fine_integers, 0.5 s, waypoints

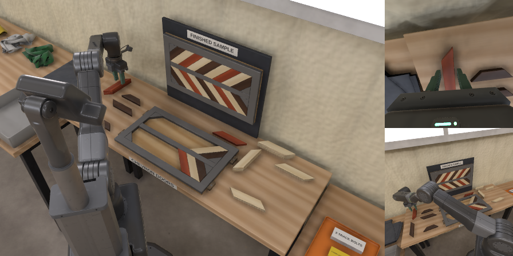R 797 -111 46, 0 0 -100, -79 -61 0, 39. Base. Camera -690 -170 1124, 70 -15 -70, -21 -98 -1
79664,-11064,4587,28144,-13925,-33,3926,0,0,0

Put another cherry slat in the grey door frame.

79609,-10989,3471,28142,-13921,-40,3926,-8,15,0
